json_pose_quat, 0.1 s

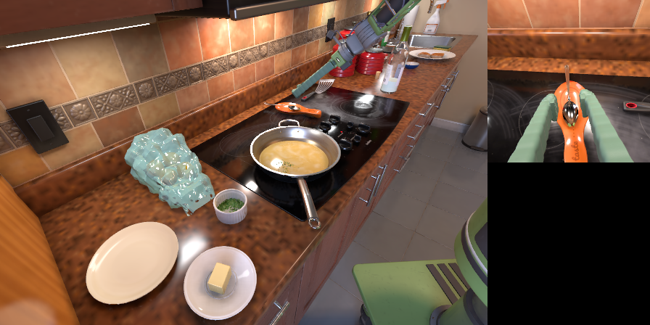R 415 -779 112, 60 -38 -70, -53 -85 1, 41. Camera 655 211 489, 3 -80 -61, -100 2 -7
{"arm": {"position": [0.415, -0.779, 0.112], "rotation": [0.110, 0.888, -0.251, 0.369], "gripper": 0.041}}

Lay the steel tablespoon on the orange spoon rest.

{"done": true}
